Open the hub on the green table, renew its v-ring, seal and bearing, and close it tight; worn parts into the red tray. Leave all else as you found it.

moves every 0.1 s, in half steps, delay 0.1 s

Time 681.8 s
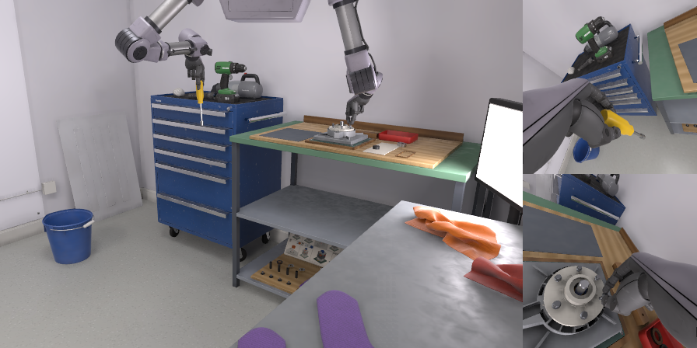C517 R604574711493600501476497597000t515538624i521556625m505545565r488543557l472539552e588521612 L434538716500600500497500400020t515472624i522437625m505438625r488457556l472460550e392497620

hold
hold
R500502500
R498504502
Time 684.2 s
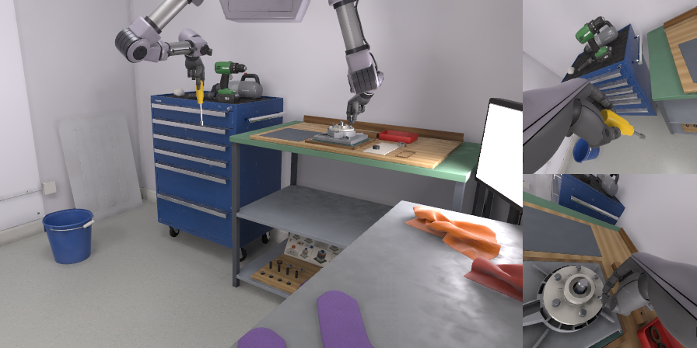C517 R604573711493600501477497597000t515538624i521556625m505545565r488543557l472539552e590521611 L434538716500600500497500400020t515472624i522437625m505438625r488457556l472460550e392497620

R494500504
R494500500
R494500498
R496500496
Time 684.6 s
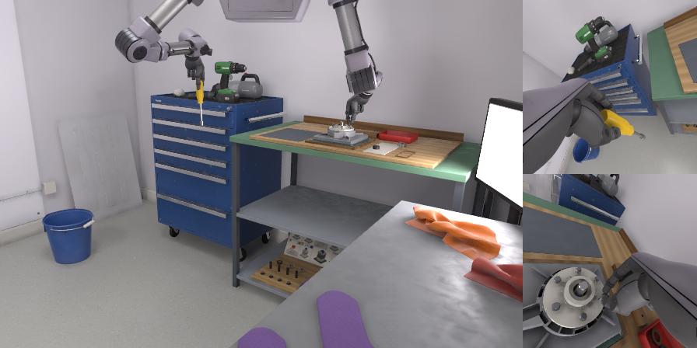C517 R603573712493600501476497597000t515538624i521556625m505545565r488543557l472539552e588521612 L434538716500600500497500400020t515472624i522437625m505438625r488457556l472460550e392497620

R498500494
R502500494
R504500496
R506500500
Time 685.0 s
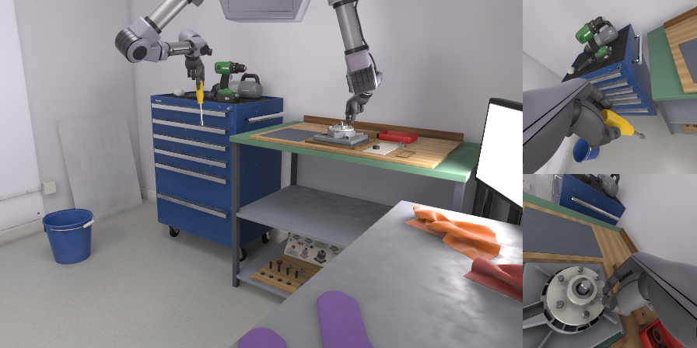C517 R603573710493600501477497597000t515538624i521556625m505545565r488543557l472539552e588521610 L434538716500600500497500400020t515472624i522437625m505438625r488457556l472460550e392497620

R506500502
R504500504
R500500506
R498500506
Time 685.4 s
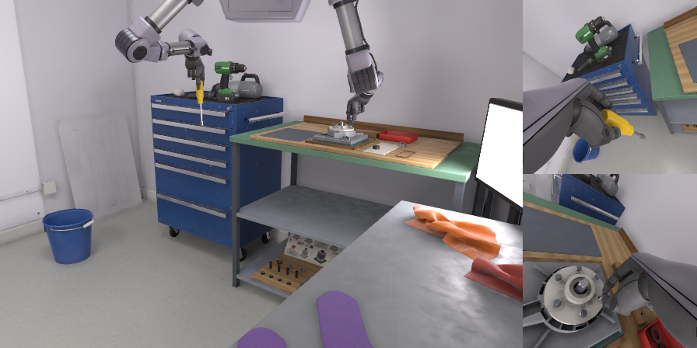C517 R604573711493600501477497597000t515538624i521556625m505545565r488543557l472539552e589521611 L434538716500600500497500400020t515472624i522437625m505438625r488457556l472460550e392497620

R496500504
R496500500
R496500498
R496500496
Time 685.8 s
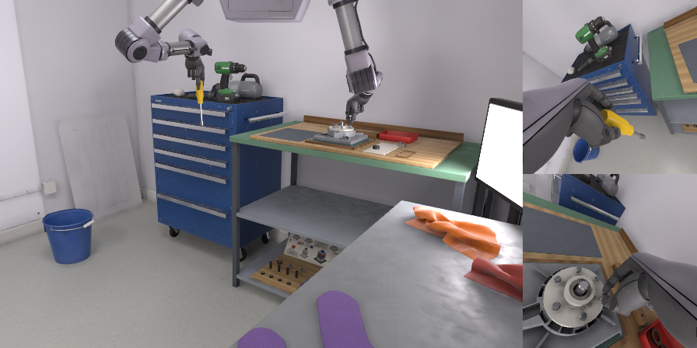C517 R603573711493600501476497597000t515538624i521556625m505545565r488543557l472539552e589521612 L434538716500600500497500400020t515472624i522437625m505438625r488457556l472460550e392497620

R498500496
R502500498
R504500498
R504500500
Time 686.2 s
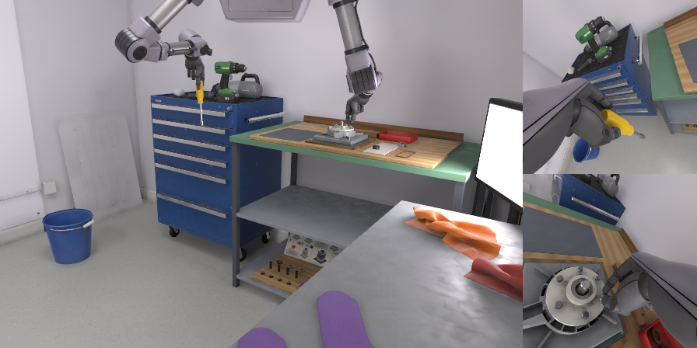C517 R603573711493600501477497597000t515538624i521556625m505545565r488543557l472539552e588521611 L434538716500600500497500400020t515472624i522437625m505438625r488457556l472460550e392497620

hold
R502500502
R502500504
R500500504
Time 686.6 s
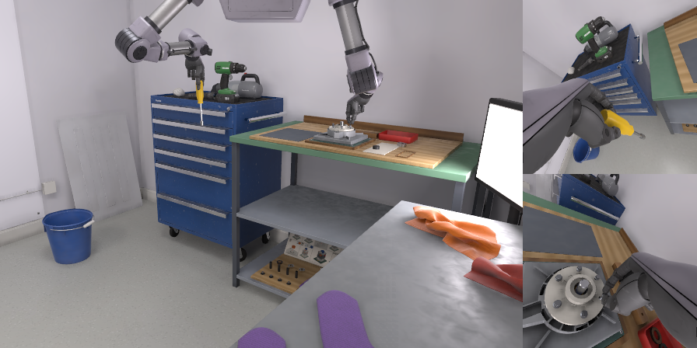C517 R604573711493600501477497597000t515538624i521556625m505545565r488543557l472539552e589521611 L434538716500600500497500400020t515472624i522437625m505438625r488457556l472460550e392497620

R496500502
hold
R498500498
hold
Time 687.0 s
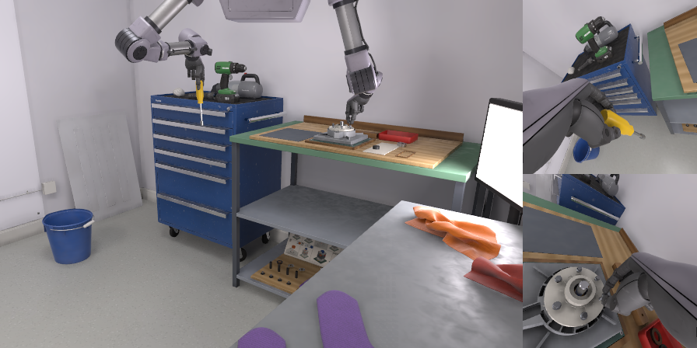C517 R603573711493600501476497597000t515538624i521556625m505545565r488543557l472539552e589521611 L434538716500600500497500400020t515472624i522437625m505438625r488457556l472460550e392497620

R500500498
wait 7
R502500500
hold
Lt505463484
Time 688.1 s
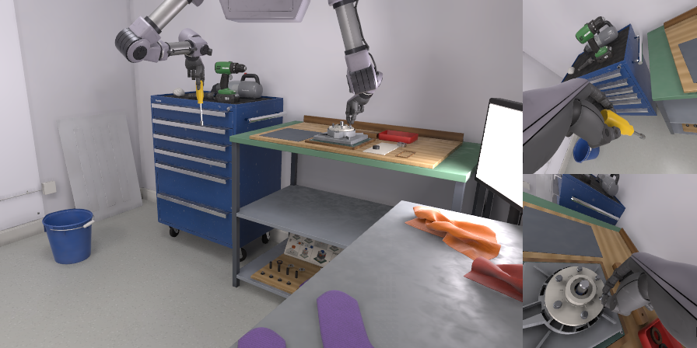C517 R604573711493600501477497597000t515538624i521556625m505545565r488543557l472539552e589521611 L434538716500600500497500400020t515472624i522437625m505438625r488457556l472460550e392497620

hold
hold
hold
R500502500
R500504500
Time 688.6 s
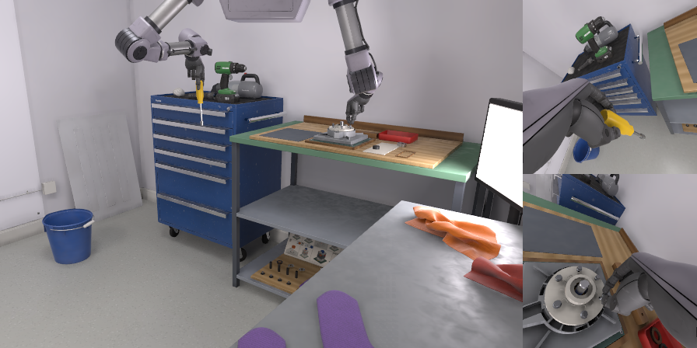C517 R604573711493600501477497597000t515538624i521556625m505545565r488543557l472539552e589521611 L434538716500600500497500400020t514472624i522437625m505437625r488457556l472460550e392497620

R500504500
R500504500
R500504500
hold
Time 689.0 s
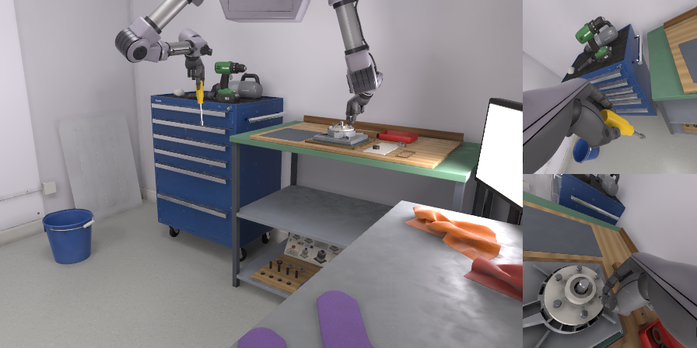C517 R604574711493600502477497597000t515538624i521556625m505545565r488543557l472539552e589521611 L434538716500600500497500400020t514472624i522437625m505437625r488457556l472460550e392497620

hold
R498500500
R498496500
R498496498
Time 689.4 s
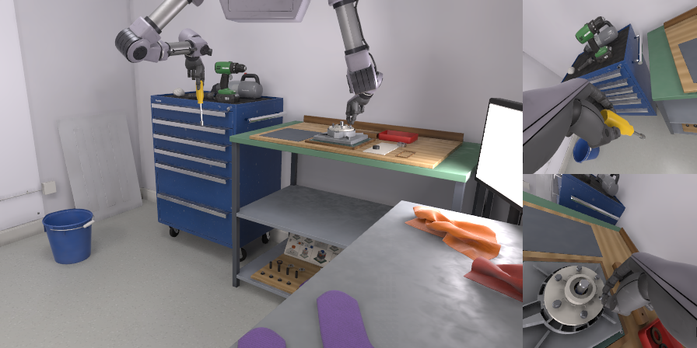C517 R604574711493600501477497597000t515538624i521556625m505545565r488543557l472539552e589521611 L434538716500600500497500400020t514472624i522437625m505437625r488457556l472460550e392497620

hold
hold
hold
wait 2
R500500498
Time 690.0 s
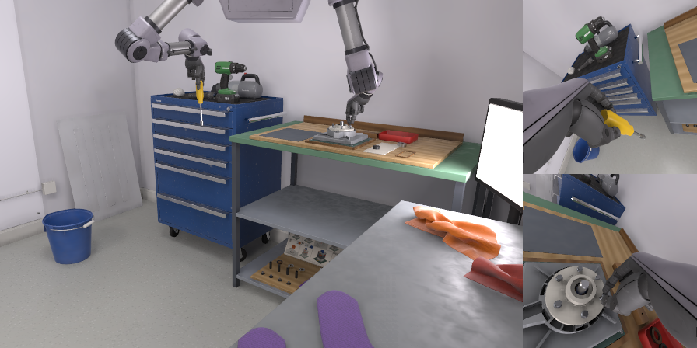C517 R604573711493600501477497597000t515538624i521556625m505545565r488543557l472539552e589521611 L434538716500600500497500400020t514472624i522437625m505437625r488457556l472460550e392497620

hold
hold
hold
hold
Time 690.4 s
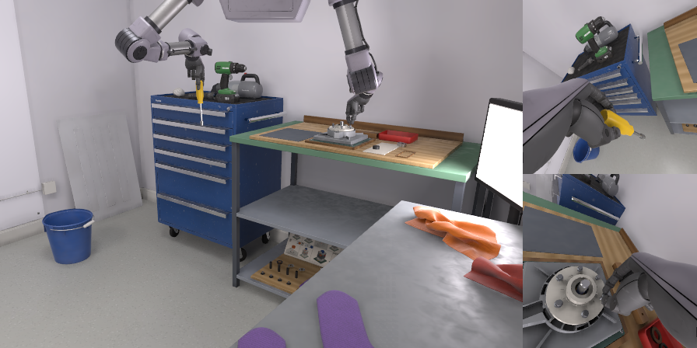C517 R604573711493600501477497597000t515538624i521556625m505545565r488543557l472539552e589521611 L434538716500600500497500400020t514472624i522437625m505437625r488457556l472460550e392497620

R500502500
R500504500
R500504500
R500504500
hold
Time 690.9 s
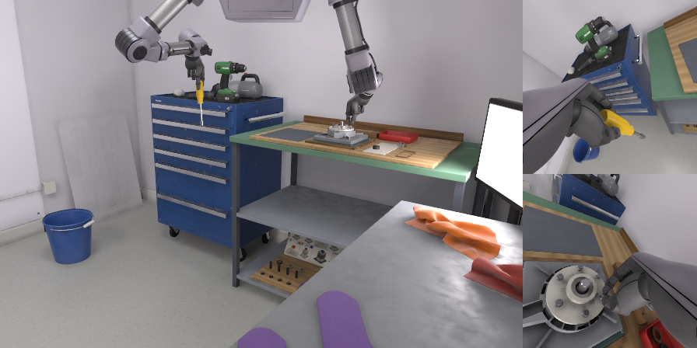C517 R604574711493600501477497597000t515538624i521556625m505545565r488543557l472539552e589521611 L434538716500600500497500400020t514472624i522437625m505437625r488457556l472460550e392497620

R500502500
hold
hold
hold
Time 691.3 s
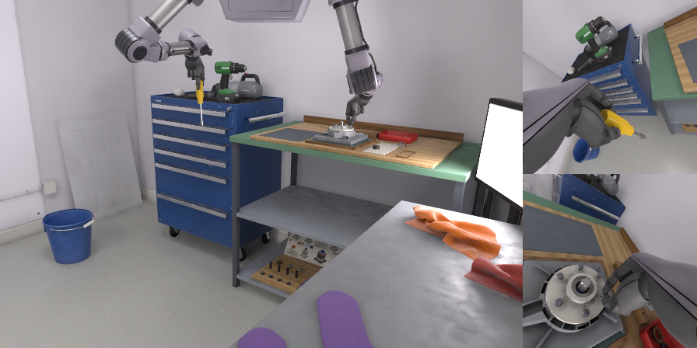C517 R604575711493600501477497597000t515538624i521556625m505545565r488543557l472539552e589521611 L434538716500600500497500400020t514472624i522437625m505437625r488457556l472460550e392497620

R500502500
hold
R500504500
hold
hold
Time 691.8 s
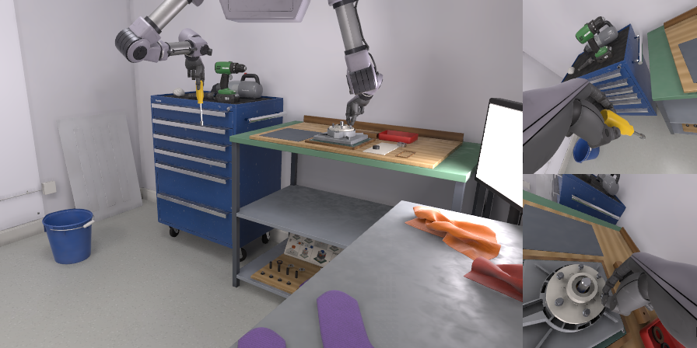C517 R604575710493600501476497597000t515538624i521556625m505545565r488543557l472539552e589521611 L434538716500600500497500400020t514472624i522437625m505437625r488457556l472460550e392497620

hold
R500500500
R500502500
hold
R500502500
hold
R500502500
Lt507462484
hold
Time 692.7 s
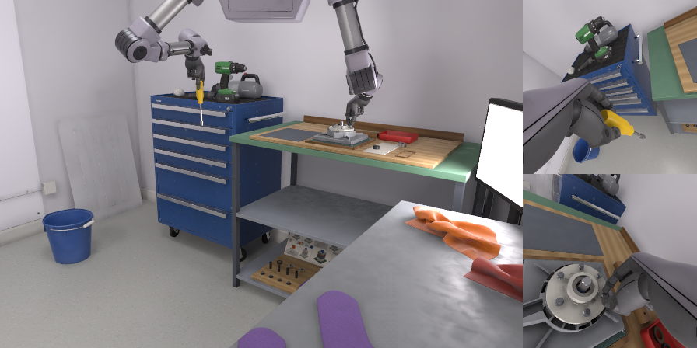C517 R604575711493600501476497597000t515539624i521556625m505545565r488543557l472539552e588521611 L434538716500600500497500400020t514472624i522437625m505437625r488457556l472460550e392497620

hold
R500504500
hold
R500504500
R500506500
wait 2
R500502500t501504499i500495499
R500500500t500501500i500498500 Lt505462484m500515493
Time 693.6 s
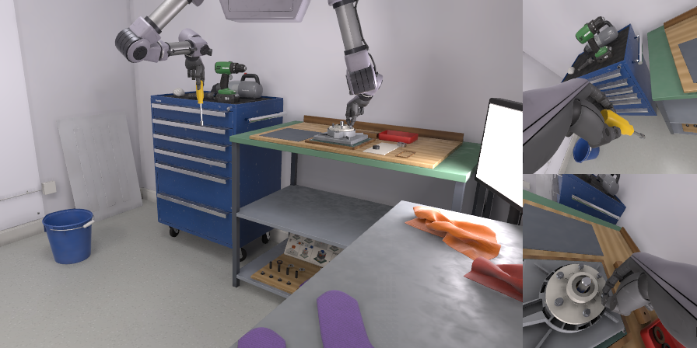C517 R604576711493600502476497597000t515538624i521556625m505545565r488543557l472539552e588521611 L434538716500600500497500400020t515472624i522437625m505438625r488457556l472460550e392497620

Rt500499500i500501500
hold
Rt500499500i500501500
Ri500501500
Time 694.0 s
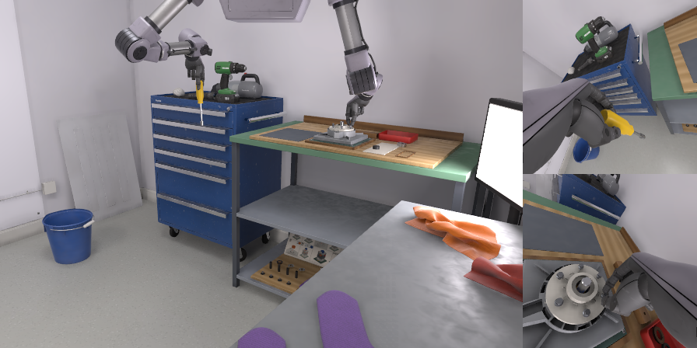C517 R604576711493600501476497597000t515537624i521557625m505545565r488543557l472539552e588521611 L434538716500600500497500400020t515472624i522437625m505437625r488457556l472460550e392497620

Rt500497500i500503500
Rt501492500i501508500m500499503r500499502l500499502
Rt501490500i501510500m500499505r500499505l500499504
Ri500506500m500500506r500499505l500499505
Rt500496500m500500506r500499505l500499505
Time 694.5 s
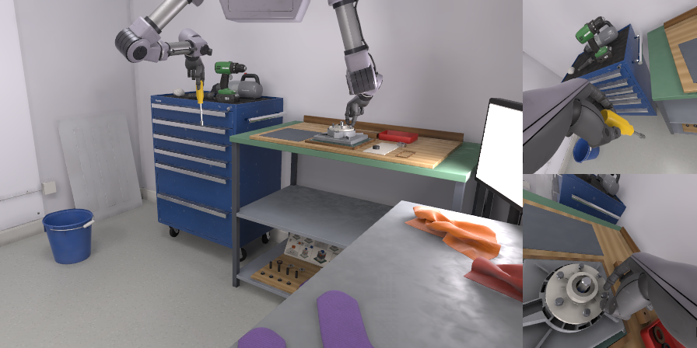C517 R604576711493600501477497597010t515530624i522565625m505544568r488542560l473538554e588521611 L434538716500600500497500400020t515472624i522437625m505437625r488457556l472460550e392497620

R500496500r500499504
R500486500
R500476500m500500501l500500501
R500472500
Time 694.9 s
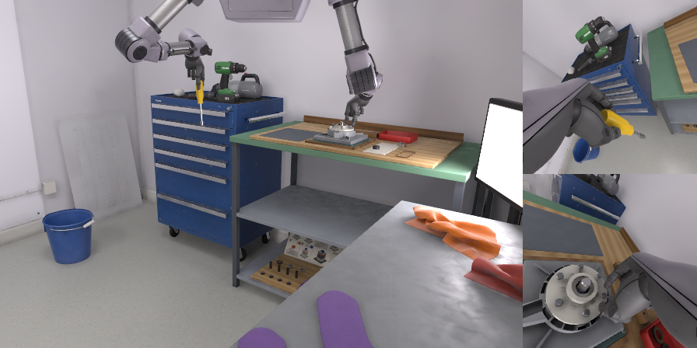C517 R604574711493600501477497597014t515526624i522567625m505544573r489540565l473537559e589521611 L434538716500600500497500400020t515472624i522437625m505437625r488457556l472460550e392497620

R504474504500498498500
R511478519500492496500
R518482531498486494500
R524484539498482492500
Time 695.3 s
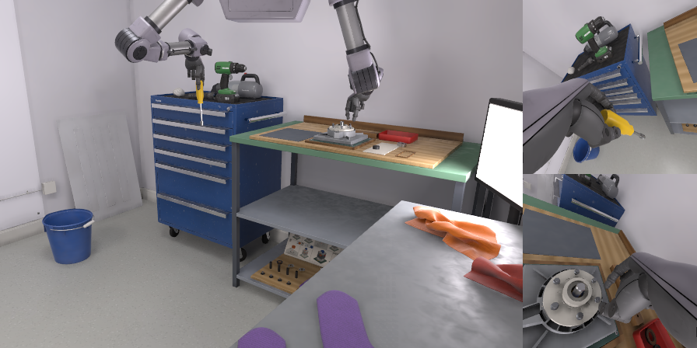C517 R605569712494600501474497597015t515526624i522567625m505544574r489540566l473538559e591520612 L434538716500600500497500400020t515472624i522437625m505437625r488457556l472460550e392497620

R520488535498484492500
R511494519498490494500
hold
hold
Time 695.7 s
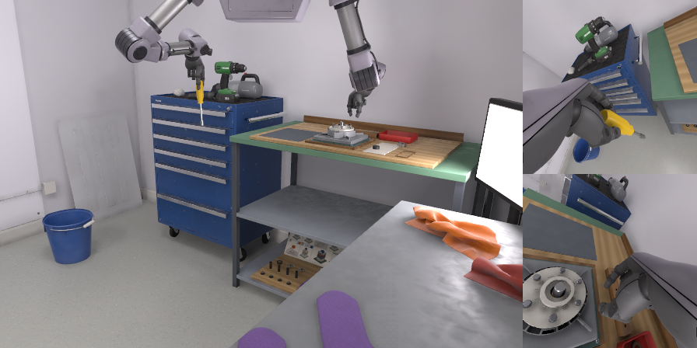C517 R609567719500600500464500593015t515526624i522567625m505544574r489540566l473538559e593520621 L434538716500600500497500400020t515472624i522437625m505437625r488457556l472460550e392497620

hold
hold
Ri500501500
Rt499493501i501509502m500500508
Rt499481502i502521502m500508528
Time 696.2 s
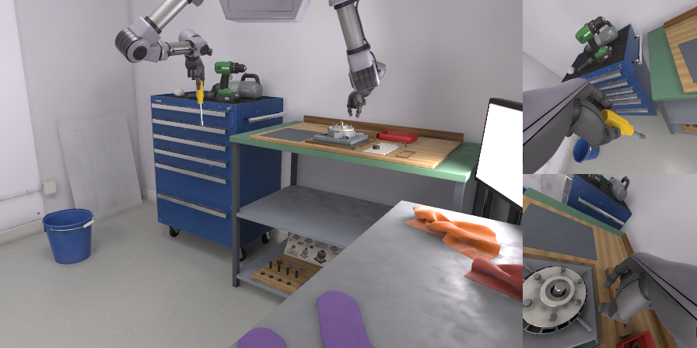C517 R609567719500600500464500593015t515525624i522568626m505544574r489540566l473538559e593520621 L434538716500600500497500400020t515472624i522437625m505437625r488457556l472460550e392497620

Rt500470501i503531500m500535546
Rt501470498i503528497m500557539
Rm500551519
Rm500527503
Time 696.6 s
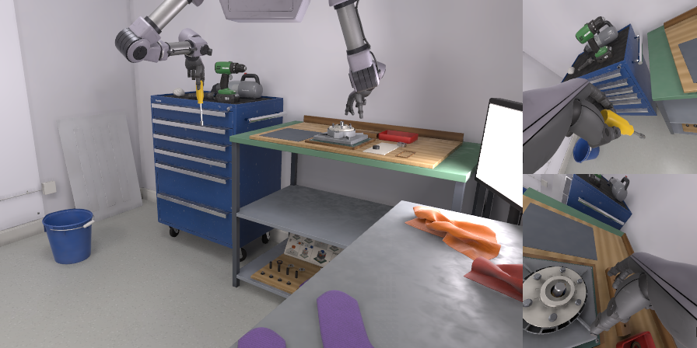C517 R609567719500600500464500593087t515493625i526602625m505588625r489540566l473538559e593520621 L434538716500600500497500400020t515472624i522437625m505437625r488457556l472460550e392497620

Rt500497499m500511500
hold
hold
R533508476500520500500t500506502i500499501m500499500
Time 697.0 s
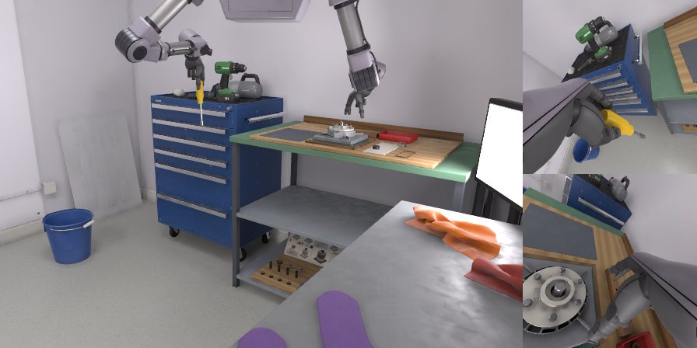C517 R609567719500600500464500593096t515488623i526605624m505606626r489540566l473538559e593520621 L434538716500600500497500400020t515472624i522437625m505437625r488457556l472460550e392497620

R565514450500542500500t500509502i500495501m500495500
R582518435500550500500t500512501i499493501m500492500
R582516439500550500500t500511500i499491501m500490500
R579516442500548500500t500509499i499490500m500489500
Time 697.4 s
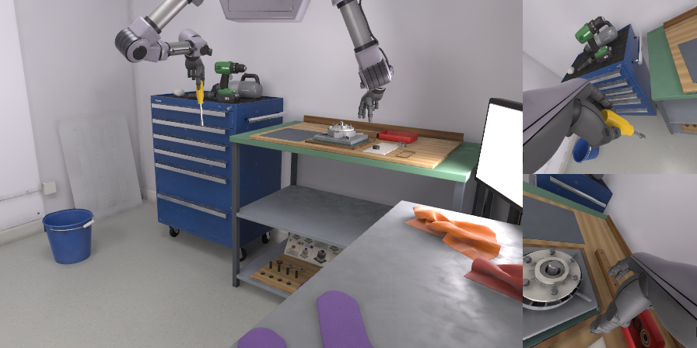C517 R622569708499600500491500600085t515499625i525599626m505600626r489540566l473538559e599517610 L434538716500600500497500400020t515472624i522437625m505437625r488457556l472460550e392497620

R580516438500550498500t500509500i499490500m500489500
R578516438500548498500i499490500m500489500
R578516440500548498500t499506500i499490500m500490500
R582518439500550498500i500497500m500495500
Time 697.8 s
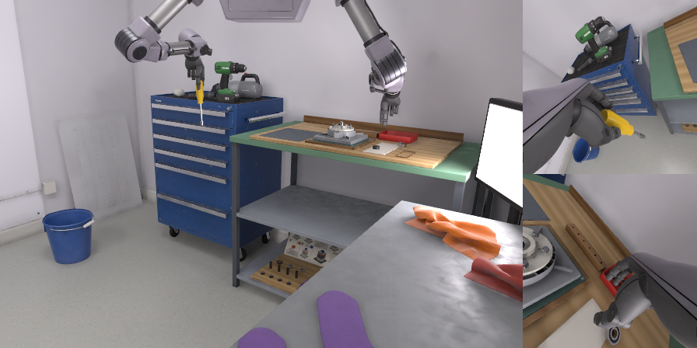C517 R639573696499600500527500596061t516509625i524585626m505585626r489540566l473538559e606511598 L434538716500600500497500400020t515472624i522437625m505437625r488457556l472460550e392497620

R575520442500548500500t500503500i500497500m500497500
R559538453500538500500t500503500i500498500m500497500
R540552468500526498500t501514498i499492499m500492498r500500498l500500498
R519548485500514498500t500500499i500499500m500499500r500500501l500500501
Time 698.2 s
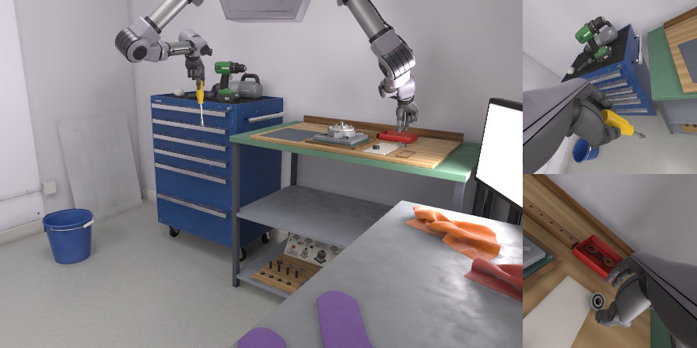C517 R653579685499600500555500584051t515514625i524580626m505580626r489540566l473538559e610506592 L434538716500600500497500400020t515472624i522437625m505437625r488457556l472460550e392497620

R506532496t500497500m500502500l500500501
Rl500500501
hold
hold
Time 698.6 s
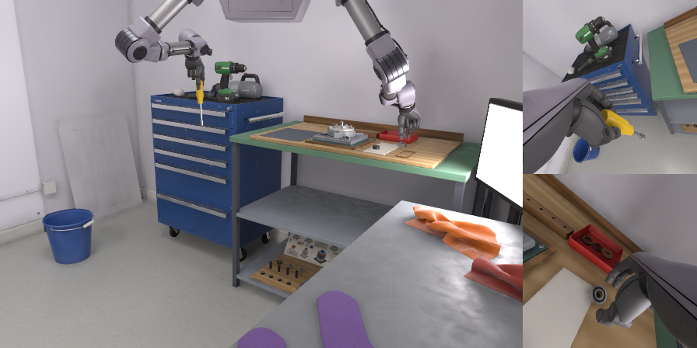C517 R655584684500600500558500581051t515514624i523580626m505580625r489540566l473537560e607509594 L434538716500600500497500400020t515472624i522437625m505437625r488457556l472460550e392497620

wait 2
R504520508507490512500
R509538517515482521500
R509536515513488515500
R502528506506496504500
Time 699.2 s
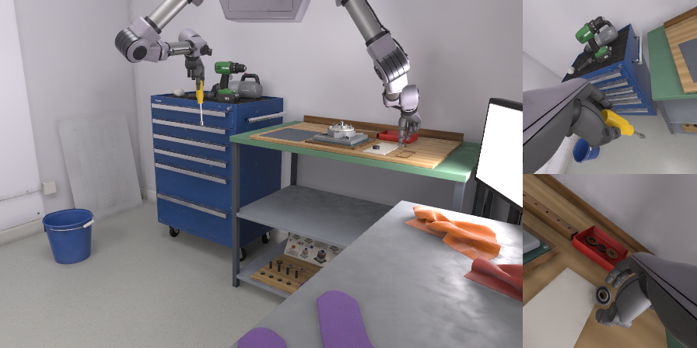C517 R655589685492600505552500585051t515514624i523580626m505580625r489540567l473537560e609509597 L434538716500600500497500400020t515472624i522437625m505437625r488457556l472460550e392497620

R496518500
R498508500
hold
R500500500
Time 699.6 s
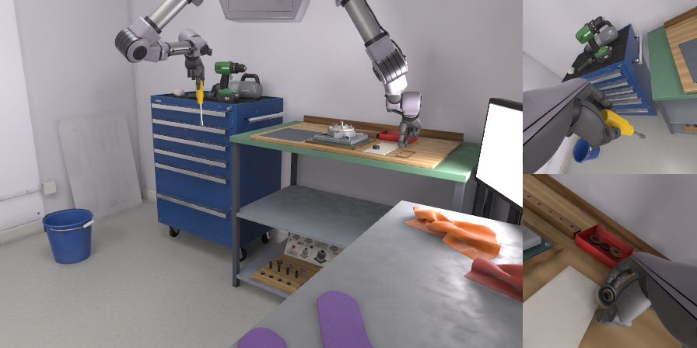C517 R655592686490599507551499586051t515514624i523580626m505580625r489540567l473537560e608510600 L434538716500600500497500400020t515472624i522437625m505437625r488457556l472460550e392497620

Rt500503500i500498499m500499500
Rt500506500i499495499m500495500
Ri500495500
Rt500504500i500496500m500495500
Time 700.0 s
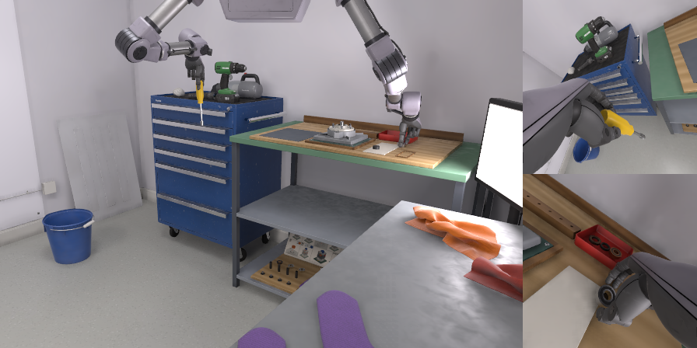C517 R655592686490599507551499586044t515518624i523577625m505577625r489540567l473537560e608510600 L434538716500600500497500400020t515472624i522437625m505437625r488457556l472460550e392497620

Rt500504500i500496500m500495500
Ri500495500m500495500
Rt500504500m500495500
Rt500504500i500496500m500495500
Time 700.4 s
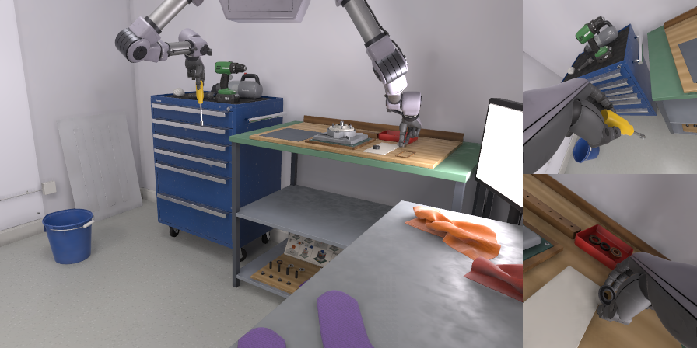C517 R655592686490599507551499586035t515521624i523571625m505571625r489540567l473537560e608510600 L434538716500600500497500400020t515472624i522437625m505437625r488457556l472460550e392497620

Rt500501500i500499500m500499500
Rt501513497i500494499m500495498r500500498l500500498
Rt502527492i499488497m500489495r500500497
Rt503535487i499483495m500484493r500500497l500500497
Rt504533488r500500497
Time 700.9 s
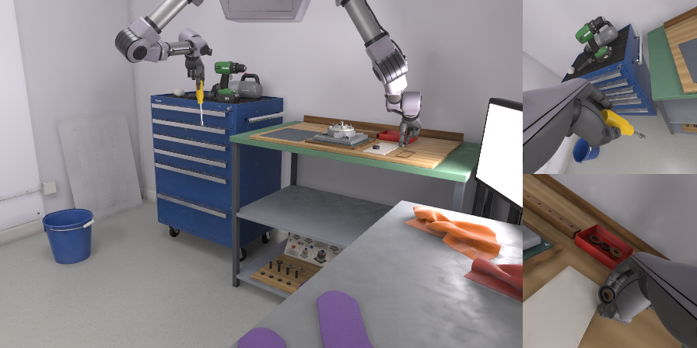C517 R655592686490599507551499586030t515524624i523570625m505569625r489540564l473538558e608510600 L434538716500600500497500400020t515472624i522437625m505437625r488457556l472460550e392497620

Rt504533488i498481495m500483494r500500497l500500498
Rt505533488r500500497l500500498
Rr500500497l500500498 Lt505462483
hold
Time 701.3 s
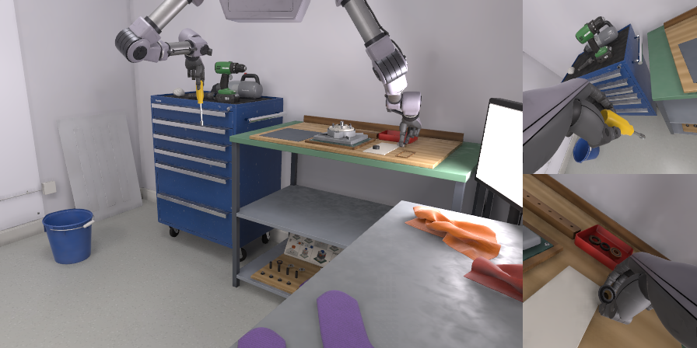C517 R655592686490599507551499586029t514525624i522569626m505568625r489541560l473538555e608510600 L434538716500600500497500400020t515472624i522437625m505437625r488457556l472460550e392497620

R500498500t505534487r500501497l500501498
R500490500
R500474500
R500444500i498481494r500501499l500501498
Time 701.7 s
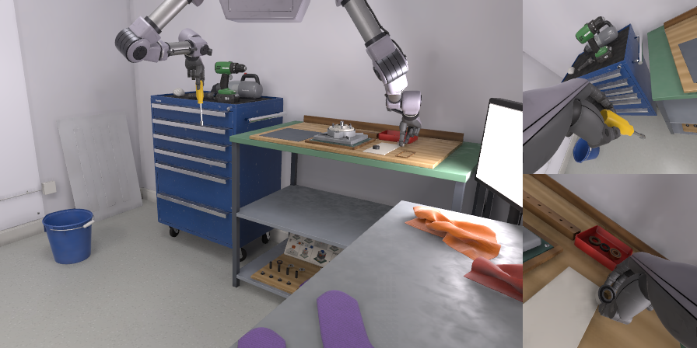C517 R655591686490599507551499586029t514525624i522570626m505568625r488541557l473538553e608510599 L434538716500600500497500400020t514472624i522437625m505437625r488457556l472460550e392497620

R502414500
R502396500
R496396502
R467422512498502500500
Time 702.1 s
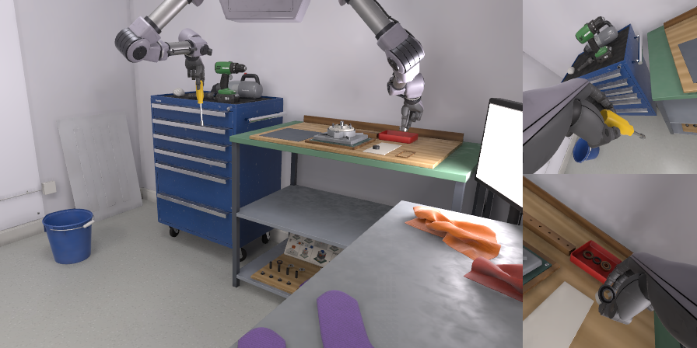C517 R655573686491599507551499586029t514525624i522570626m505568625r488542556l472539551e616501591 L434538716500600500497500400020t514472624i522437625m505437625r488457556l472460550e392497620

R435450522498504500500
R408478531498506498500
R400496532496506496500
R398502534496506496500
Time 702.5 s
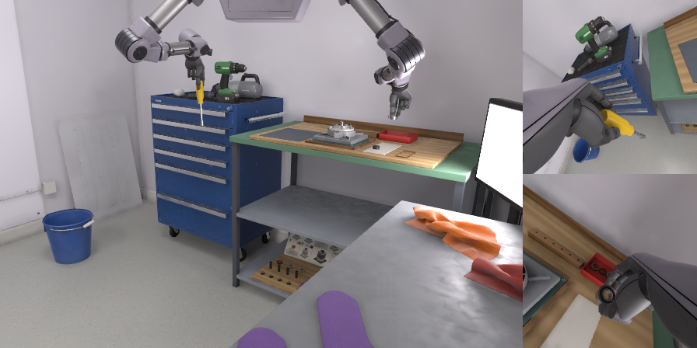C517 R641563691493600506554499584029t515525624i522570626m505568625r488542556l472539551e616500588 L434538716500600500497500400020t514472624i522437625m505437625r488457556l472460550e392497620

R398504534496506496500
R398504534496506496500
R396504536496506496500
R398502536496506496500
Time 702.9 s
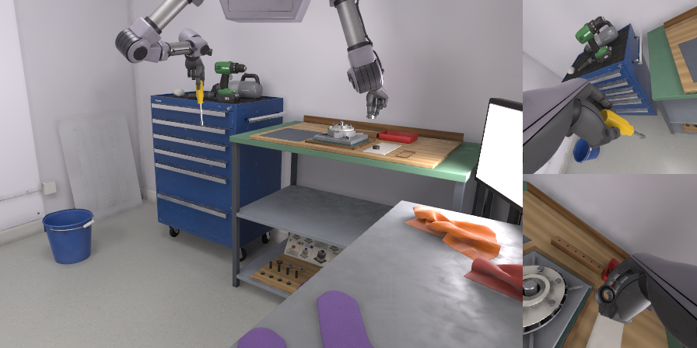C517 R619564698496600504558499581029t515525624i522570626m505568625r488542556l472539551e589519596 L434538716500600500497500400020t514472624i522437625m505437625r488457556l472460550e392497620

R400502534496506496500
R398504534496506496500
R406508531496506498500
R441510521
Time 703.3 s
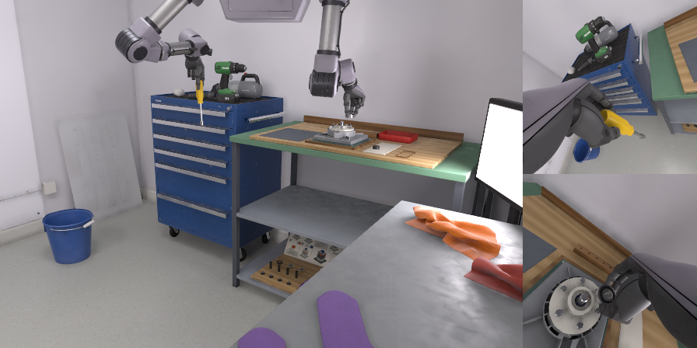C517 R598565705499600501562500579029t515525624i522570626m505568625r488542556l472539551e556525609 L434538716500600500497500400020t514472624i522437625m505437625r488457556l472460550e392497620

R475512509
R498508500
R502502498500500500500
R500500500
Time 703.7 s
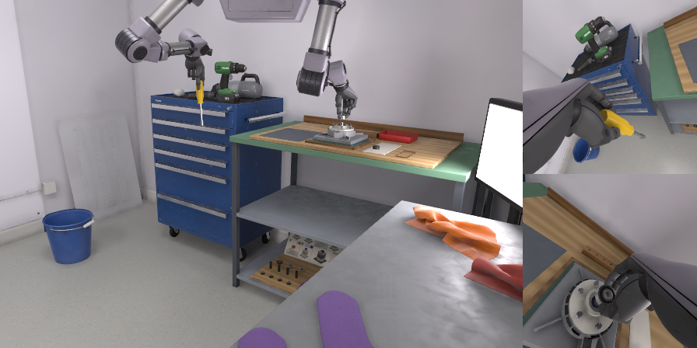C517 R592567707500600500563500578029t515525624i522570626m505568625r488542556l472539551e546524613 L434538716500600500497500400020t514472624i522437625m505437625r488457556l472460550e392497620

hold
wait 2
R500508498
R500516498
R500516498
